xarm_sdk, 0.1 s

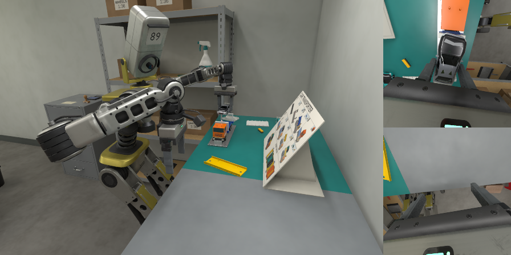R 302 -354 969, 0 0 -100, 0 -100 0, 110. L 396 239 956, 0 -1 -100, -97 24 0, 53. Base. Camera 494 -899 1294, -23 90 -37, 97 23 -4
right.set_servo_cartesian([301.5, -353.8, 968.6, -180.0, 0.0, 0.1])
right.set_gripper_position(850)
left.set_servo_cartesian([396.0, 238.8, 956.3, -179.8, -0.2, -104.1])
left.set_gripper_position(407)
base.move(0.0, 0.0, 0.0)

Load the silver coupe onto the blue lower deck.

right.set_servo_cartesian([301.6, -354.0, 968.6, -180.1, 0.0, 0.1])
left.set_servo_cartesian([392.0, 259.7, 946.3, -180.2, -0.1, -96.6])
left.set_gripper_position(331)
